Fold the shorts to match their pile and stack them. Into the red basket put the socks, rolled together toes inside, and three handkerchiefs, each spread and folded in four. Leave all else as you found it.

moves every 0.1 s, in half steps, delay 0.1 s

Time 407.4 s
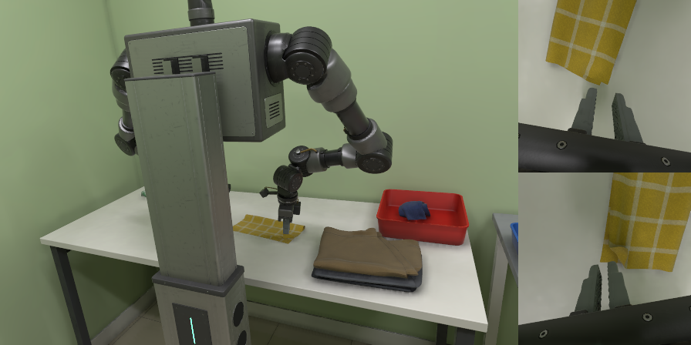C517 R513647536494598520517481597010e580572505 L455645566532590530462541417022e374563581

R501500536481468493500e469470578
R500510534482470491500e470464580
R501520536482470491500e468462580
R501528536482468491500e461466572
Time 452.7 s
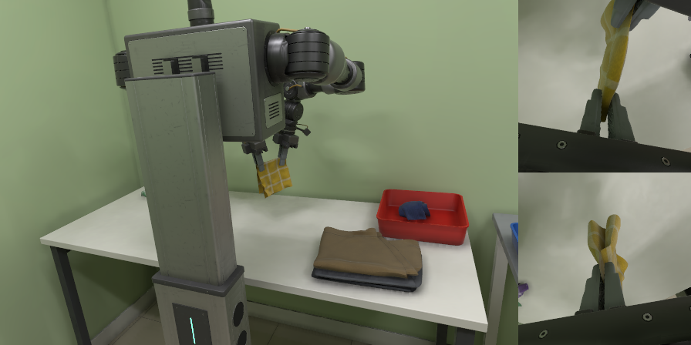C517 R513602591476597500549512413003e572521551 L493602580516598513549503413010e440511607

hold
hold
hold
hold
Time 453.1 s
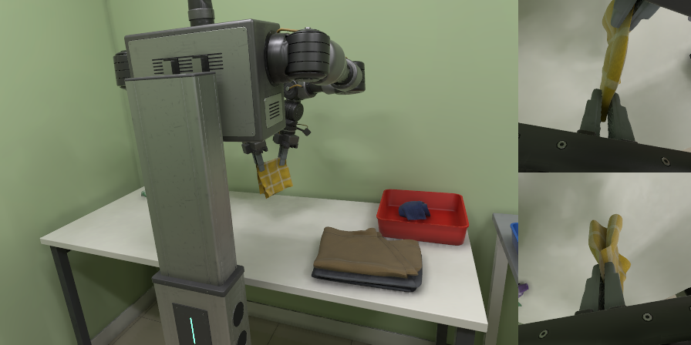C517 R513602591476597500549512413003e572521551 L493602580516598513549503413010e440511607

hold
hold
hold
hold
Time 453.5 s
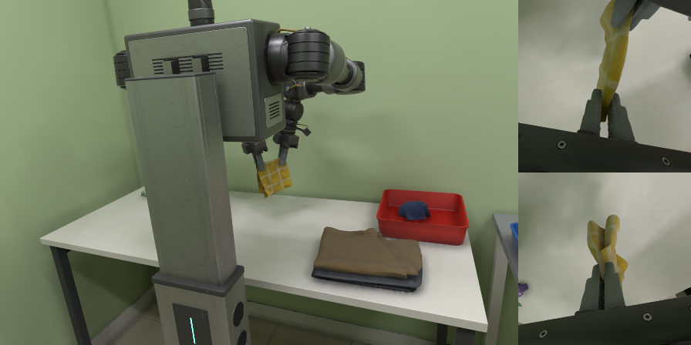C517 R513602591476597500549512413003e572521551 L494602580516598513549503413010e440511607

hold
hold
hold
hold
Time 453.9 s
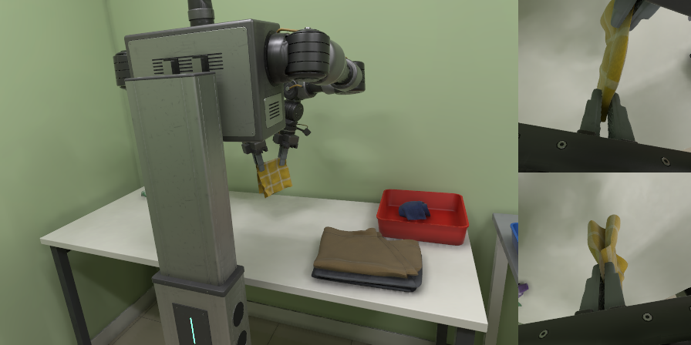C517 R513602591476597500549512413003e572521551 L493602580516598513549503413010e440511607

hold
hold
hold
hold
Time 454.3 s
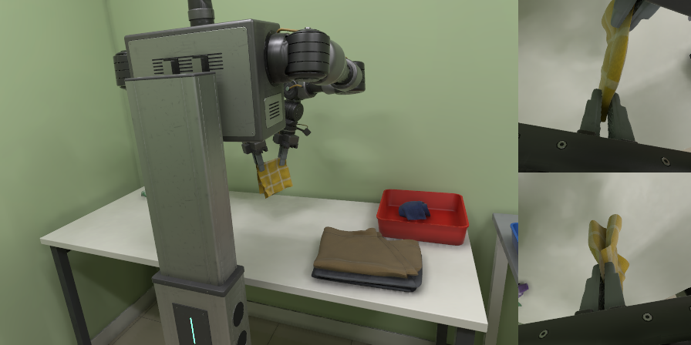C517 R513602591476597500549512413003e572521551 L493602580516598513549503413010e440511607

hold
hold
hold
hold
hold
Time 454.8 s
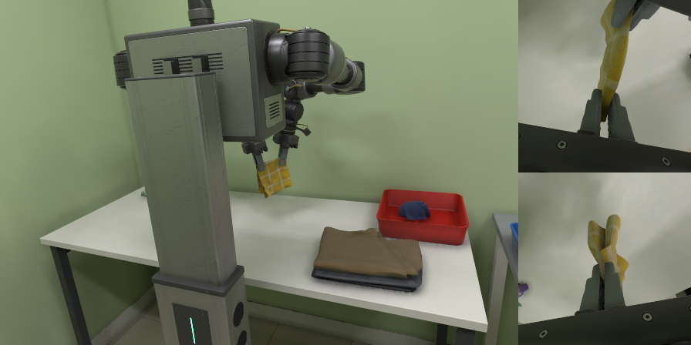C517 R513602591476597500549512413003e572521551 L493602580516598513549503413010e440511607

hold
R502494490501510502500 L499494498503512500500
R505488481501522502500 L499488496504522502500
R508484472501528502500e533494483 L500482494506528500500
R507484471500528500500e530482486 L502482493504528502500
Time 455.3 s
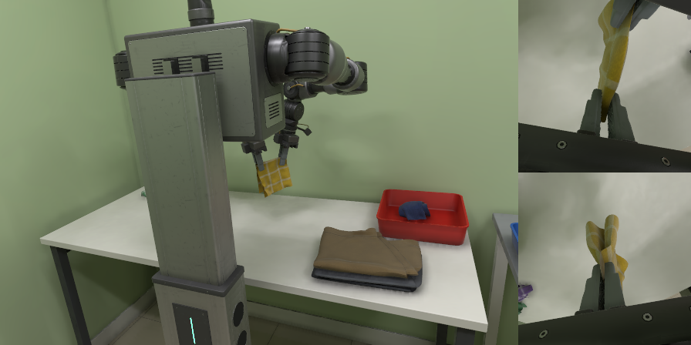C517 R514601589476597503540513409003e576521548 L493601579517598513541505409010e440509607

R505482472500528500500e530480486 L500484494504528502500
R507484474500528500500 L498486494504528502500
R505484475501528502500 L499484496506528500500
R505486475501528502500 L500484497506528500500
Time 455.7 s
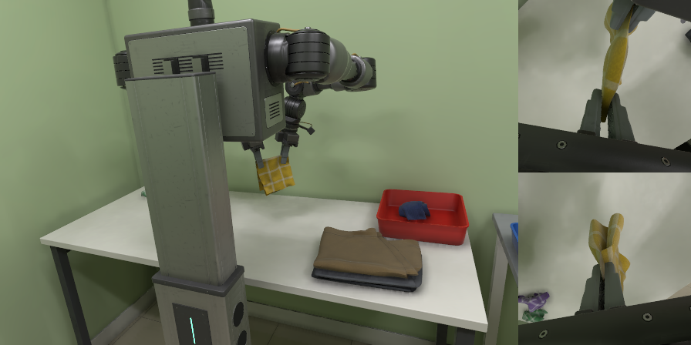C517 R515597583477597508522513403003e582519545 L493598578519597513523508403010e440506608

R501490473500528500500e512492493 L499488496504528502500
R498494473500526500500e509480498 L495494494503526500500
R494496474500526500500 L492496496503526500500
R491496476500528500500 L490498498503528500500
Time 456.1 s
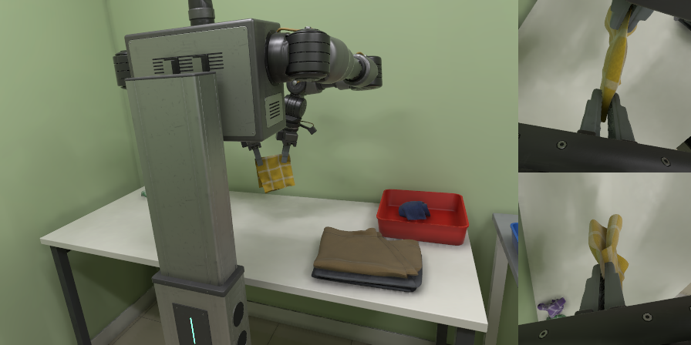C517 R516596579478597512506514401003e584517544 L493596577520597512506511401010e439505608

R491496476499528498500 L493496498503528500500
R491496474500528500500e497488505 L495496497502528499500
R492496472500528500500e495474509 L496496495502528499500
R494496474500526500500e492478509 L495498497503526500500
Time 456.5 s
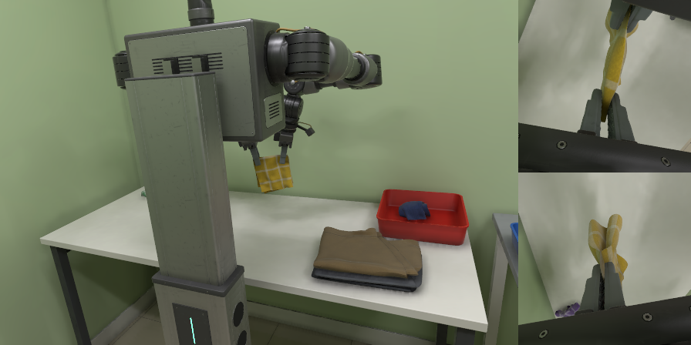C517 R514595574481597516487514402003e583516545 L492595577522597510487513402009e436505609

R494498484498516501500 L495498497503516500500
L497500500500506500500
L500500500
hold
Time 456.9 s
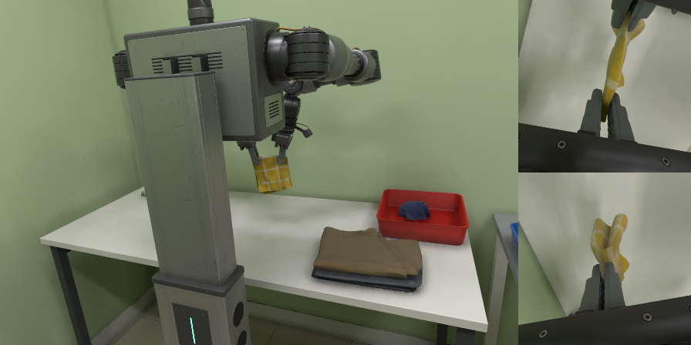C517 R513595571483597518475514404003e583514546 L491595576524597508476514404009e434505610

hold
hold
B494500500
B483500500
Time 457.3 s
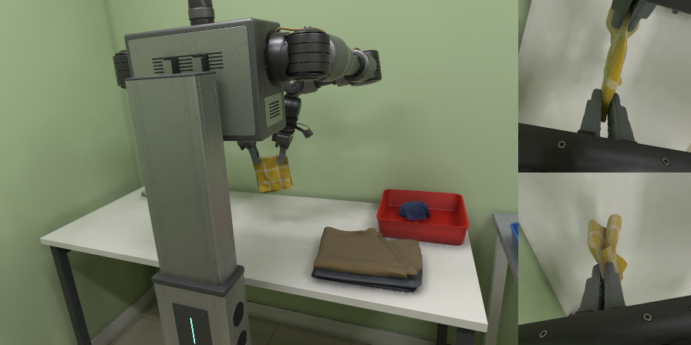C517 R513595571482597518475513404003e582514545 L491595576523597508476514404009e433505609

R499498496502502499500 B470500500
B458500500
B449500500
B442500500
